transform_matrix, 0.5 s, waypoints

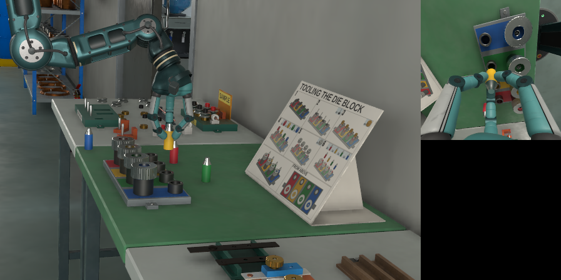R 436 -60 941, 0 -1 -100, -74 67 -1, 17, tips 0 -14 152, 14 8 152, -18 10 151. Base. Camera 25 -1561 1296, 31 92 -23, 95 -31 6
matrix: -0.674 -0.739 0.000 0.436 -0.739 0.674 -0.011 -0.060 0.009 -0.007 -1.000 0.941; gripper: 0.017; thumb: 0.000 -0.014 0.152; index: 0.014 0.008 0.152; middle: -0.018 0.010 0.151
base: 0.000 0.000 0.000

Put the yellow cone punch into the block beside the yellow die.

matrix: -0.391 -0.920 0.000 0.438 -0.920 0.391 0.000 0.024 0.000 0.000 -1.000 0.917; gripper: 0.003; thumb: 0.000 -0.003 0.146; index: -0.001 -0.002 0.143; middle: -0.006 0.002 0.144
